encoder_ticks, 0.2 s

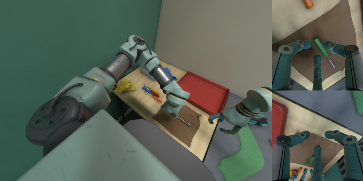R joints 99 36 -111 104 -112 86 50, 492 -177 105, 0 0 -100, -99 16 0, 40, tips 0 -28 147, 24 14 147, -24 14 146. L joints 93 20 -115 121 -143 85 82, 442 56 53, 30 -1 -96, 95 -3 30, 37, tips 0 26 146, 23 -13 146, -23 -13 147. Torso joints 360. Base. Camera 86 47 590, 49 41 -77, 64 -77 0
3179,2453,780,3227,777,3032,2617,40,0,-28,147,24,14,147,-24,14,146,3107,2276,736,3424,418,3014,2983,37,0,26,146,23,-13,146,-23,-13,147,360,0,0,2048

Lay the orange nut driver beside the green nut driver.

3176,2453,779,3226,775,3029,2618,40,0,-28,147,24,14,147,-24,14,147,3125,2359,713,3442,428,2975,2938,36,0,26,147,23,-14,146,-23,-13,147,363,0,0,2048
